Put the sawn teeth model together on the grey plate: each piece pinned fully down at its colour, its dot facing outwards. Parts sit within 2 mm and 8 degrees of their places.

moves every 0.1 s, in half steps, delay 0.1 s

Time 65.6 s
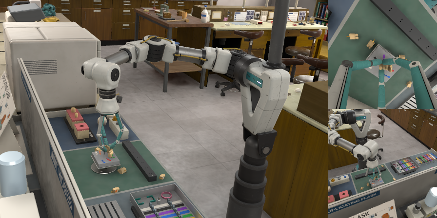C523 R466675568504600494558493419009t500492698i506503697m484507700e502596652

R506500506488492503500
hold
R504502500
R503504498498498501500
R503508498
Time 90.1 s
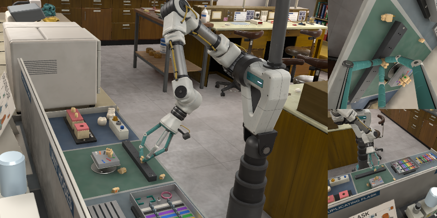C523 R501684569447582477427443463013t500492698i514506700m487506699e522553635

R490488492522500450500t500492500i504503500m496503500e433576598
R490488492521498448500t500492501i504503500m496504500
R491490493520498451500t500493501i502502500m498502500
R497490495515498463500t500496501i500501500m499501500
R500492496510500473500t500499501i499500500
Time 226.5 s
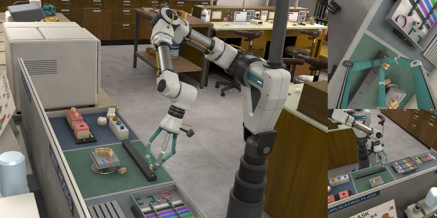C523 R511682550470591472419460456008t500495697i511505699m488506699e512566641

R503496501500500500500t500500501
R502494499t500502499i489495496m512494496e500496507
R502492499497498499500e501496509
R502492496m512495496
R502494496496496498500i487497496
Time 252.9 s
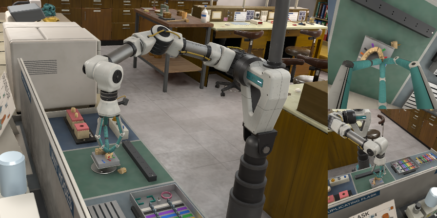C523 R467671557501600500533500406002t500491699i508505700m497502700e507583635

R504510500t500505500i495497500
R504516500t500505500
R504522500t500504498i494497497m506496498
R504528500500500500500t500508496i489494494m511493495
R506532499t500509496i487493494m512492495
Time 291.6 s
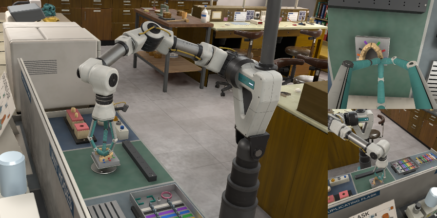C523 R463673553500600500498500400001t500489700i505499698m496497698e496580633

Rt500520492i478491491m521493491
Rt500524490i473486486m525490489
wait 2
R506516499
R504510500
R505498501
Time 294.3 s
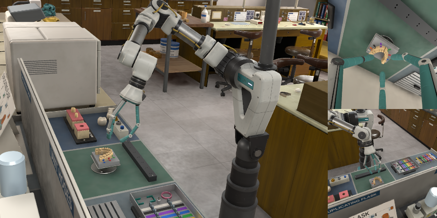C523 R471661565466591475550495414050t500469700i527516700m473516700e504561665

hold
hold
hold
hold
hold
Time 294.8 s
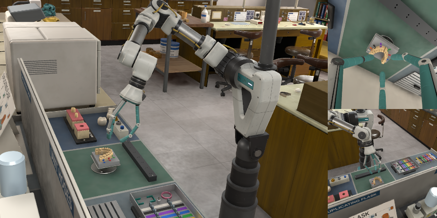C523 R471661565466591475550495414050t500469700i527516700m473516700e504561665

done
